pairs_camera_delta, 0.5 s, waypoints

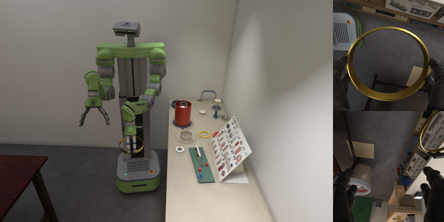R -407 69 1217, 2 100 10, 99 -4 15, 126, tips 18 -74 147, 18 74 147, -18 74 147, -18 -74 147. L -221 207 1356, -2 87 49, 17 49 -86, 126, tips 18 80 142, 18 -81 142, -18 -81 142, -18 80 143. Base. Camera 1086, 2 -87 -49

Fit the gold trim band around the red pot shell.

R: position x=+0 y=+0 z=+0 rotation rx=+0.0 ry=+0.0 rz=+0.1 index index_x=+0 index_y=+0 index_z=+0 middle middle_x=+0 middle_y=+0 middle_z=+0 ring ring_x=+0 ring_y=+0 ring_z=+0 | L: position x=+0 y=-1 z=+0 thumb thumb_x=-1 thumb_y=-12 thumb_z=+5 index index_x=+1 index_y=+20 index_z=+7 middle middle_x=+1 middle_y=+24 middle_z=+8 ring ring_x=+2 ring_y=-22 ring_z=+7 | base forward=-7 left=-21 turn_left=+12.2
